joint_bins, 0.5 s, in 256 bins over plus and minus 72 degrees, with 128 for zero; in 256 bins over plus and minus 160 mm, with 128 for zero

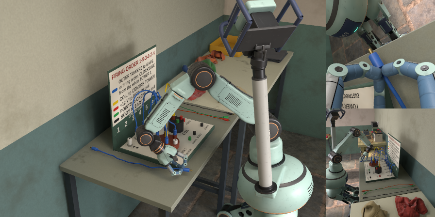R joints -35 36 99 -3 79 6, 253 211 37, -56 -36 -74, 63 40 -67, 4, tips 0 -7 129, 11 4 132, -10 3 132. Torso joints 193. Base. Camera -289 1432 1048, 41 -78 -47, -88 -47 0

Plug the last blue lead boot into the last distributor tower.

117 119 119 135 133 127 0 128 130 127 126 127 126 130 127 126 128 128 128 128
